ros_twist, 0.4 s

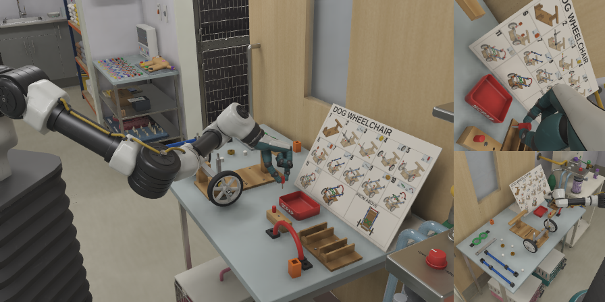R 370 -684 141, -25 -30 -92, 67 -74 6, 1, tips 15 35 124, 16 57 125, 7 45 63, -10 42 56, -22 42 51. Base. Camera -700 -917 734, 85 32 -42, 33 -94 -5

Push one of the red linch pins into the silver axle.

twist: {linear: {x: 0.174, y: 0.157, z: 0.045}, angular: {x: 0.01, y: -0.13, z: 0.02}}
gripper: {position: 0.000}
thumb: {thumb_x: 0.000, thumb_y: 0.000, thumb_z: 0.000}
index: {index_x: 0.000, index_y: 0.000, index_z: 0.000}
middle: {middle_x: 0.000, middle_y: 0.000, middle_z: 0.000}
ring: {ring_x: 0.000, ring_y: 0.000, ring_z: 0.000}
little: {little_x: 0.000, little_y: 0.000, little_z: 0.000}
cmd_vel: {linear: {x: 0.000, y: 0.000}, angular: {z: 0.000}}
